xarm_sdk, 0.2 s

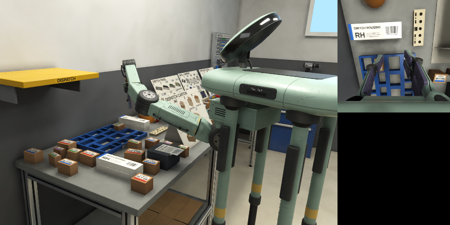R 843 13 167, 5 -18 -98, -97 -25 -1, 51. Base. Camera -405 926 553, 70 -67 -26, -68 -73 4
arm.set_servo_cartesian([842.6, 13.2, 167.4, -179.5, -11.0, -75.8])
arm.set_gripper_position(364)
base.move(0.0, 0.0, 0.0)

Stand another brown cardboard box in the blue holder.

arm.set_servo_cartesian([810.3, -19.0, 198.8, -180.8, -10.7, -76.6])
base.move(-0.1, -0.2, 0.0)
